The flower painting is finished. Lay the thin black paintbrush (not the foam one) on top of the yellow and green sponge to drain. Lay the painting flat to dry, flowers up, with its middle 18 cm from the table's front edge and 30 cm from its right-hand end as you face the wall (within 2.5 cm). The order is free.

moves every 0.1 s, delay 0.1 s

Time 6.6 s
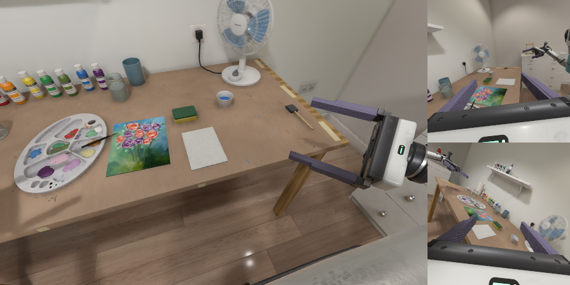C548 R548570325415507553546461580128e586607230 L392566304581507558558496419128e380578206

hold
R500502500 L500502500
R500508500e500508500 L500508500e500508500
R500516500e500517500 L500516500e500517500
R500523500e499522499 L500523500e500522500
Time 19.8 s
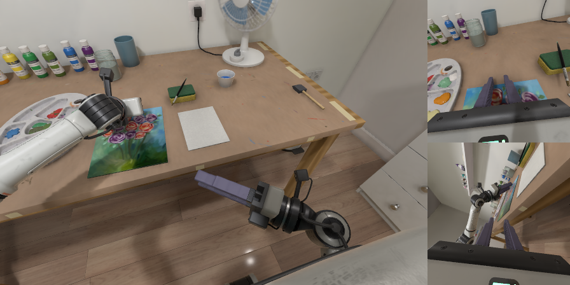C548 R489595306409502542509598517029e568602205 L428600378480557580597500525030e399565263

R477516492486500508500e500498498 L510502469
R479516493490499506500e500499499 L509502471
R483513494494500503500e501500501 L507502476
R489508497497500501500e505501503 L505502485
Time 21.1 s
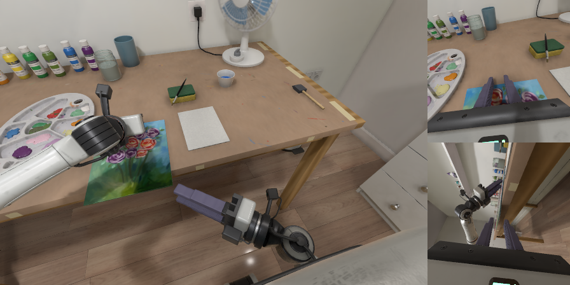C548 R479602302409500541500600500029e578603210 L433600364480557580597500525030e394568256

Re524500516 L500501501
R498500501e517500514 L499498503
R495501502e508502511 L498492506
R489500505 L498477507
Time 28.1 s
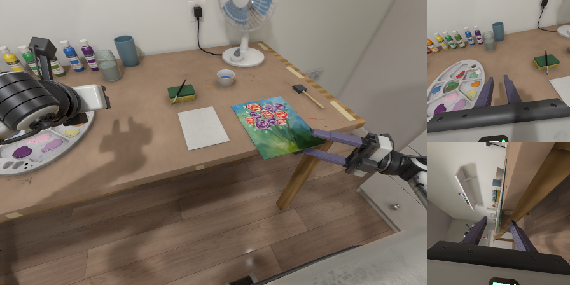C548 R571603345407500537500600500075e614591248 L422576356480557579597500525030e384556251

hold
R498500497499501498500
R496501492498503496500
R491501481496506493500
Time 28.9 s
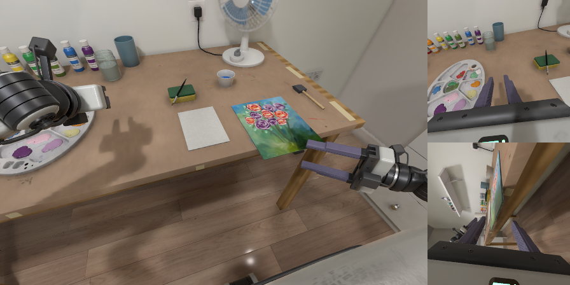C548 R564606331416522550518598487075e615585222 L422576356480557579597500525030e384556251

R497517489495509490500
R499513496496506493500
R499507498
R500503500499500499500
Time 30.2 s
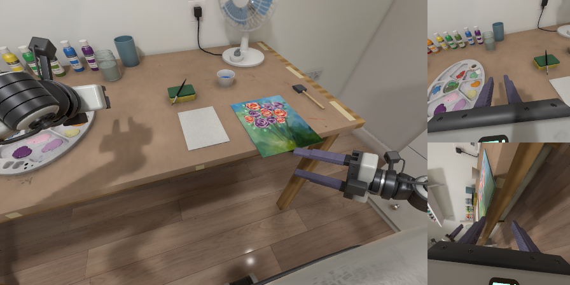C548 R560612334424534555527594480075e618582223 L422576356480557579597500525030e384556251

R493499524
R493500523e502505523
R492501523
R492502524
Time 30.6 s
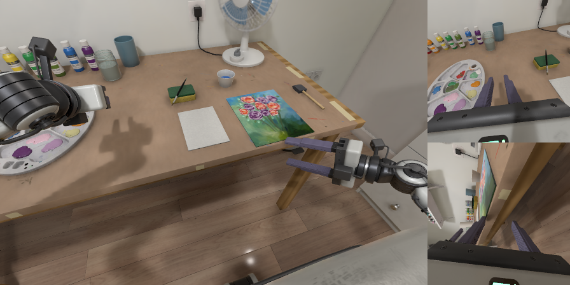C548 R556612345424534555527594480075e620584234 L422576356480557579597500525030e384556251

R493501522
R494501519
R496500513
R498500507
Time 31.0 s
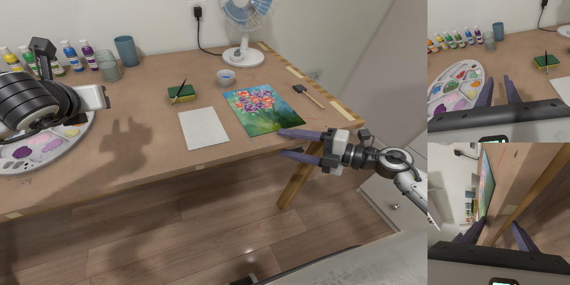C548 R553612353424534555527594480075e620585242 L422576356480557579597500525030e384556251

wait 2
R500500500
hold
R500500499
R501498495
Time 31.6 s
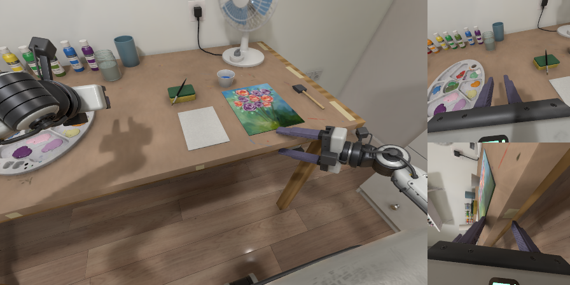C548 R553612353424534555528594479075e620585243 L422576356480557579597500525030e384556251

R503496489
R507493477
R511489465
R513486459
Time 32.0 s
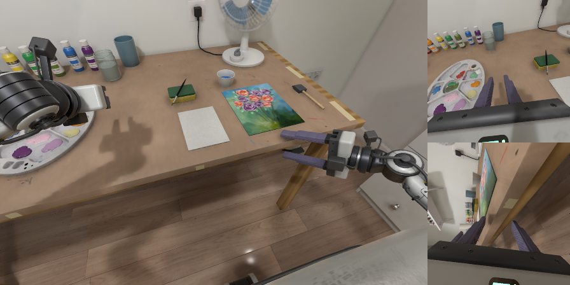C548 R556609344424535555528594479075e621582233 L422576356480557579597500525030e384556251

R512486461
R508491472
R504495484
hold
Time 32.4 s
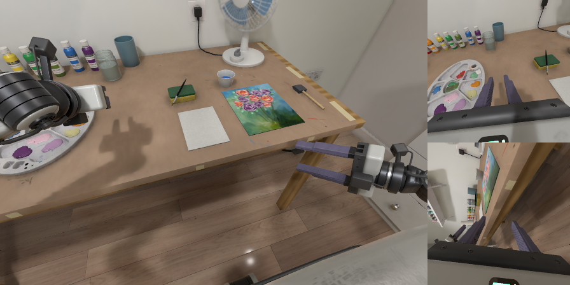C548 R560605331424535556528594479075e619579219 L422576356480557579597500525030e384556251

R500499499
R500500500
hold
hold
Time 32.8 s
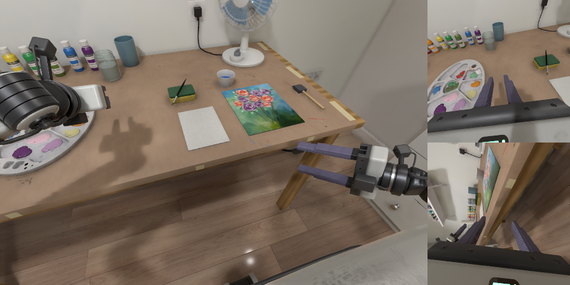C548 R560605331424534555528594479075e619579219 L422576356480557579597500525030e384556251

hold
hold
hold
hold
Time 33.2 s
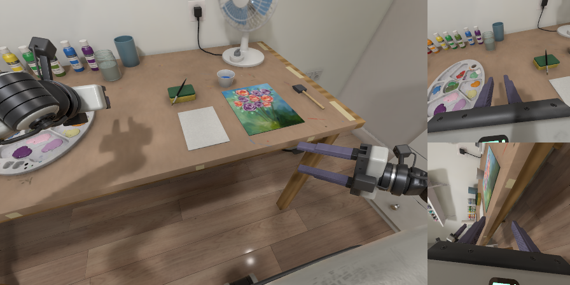C548 R560605331424534555528594479075e619579219 L422576356480557579597500525030e384556251

done
